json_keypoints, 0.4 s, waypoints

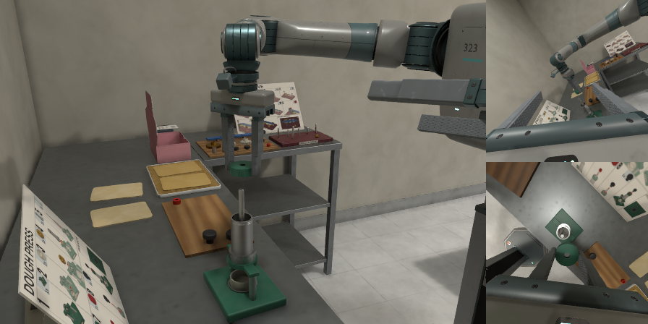R 597 -189 298, 0 -1 -100, 61 -79 1, 56. L 489 152 477, 28 -96 -7, -87 -22 -44, 128. Base. Camera 885 560 583, -34 -88 -33, -93 36 -1
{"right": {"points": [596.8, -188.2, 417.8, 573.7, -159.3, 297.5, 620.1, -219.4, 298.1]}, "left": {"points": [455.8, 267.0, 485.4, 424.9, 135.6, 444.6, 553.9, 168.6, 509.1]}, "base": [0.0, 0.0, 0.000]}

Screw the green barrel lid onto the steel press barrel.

{"right": {"points": [598.4, -167.0, 411.1, 575.8, -143.5, 291.0, 621.2, -191.1, 291.2]}, "left": {"points": [455.5, 267.0, 485.4, 424.6, 135.6, 444.7, 553.7, 168.6, 509.3]}}
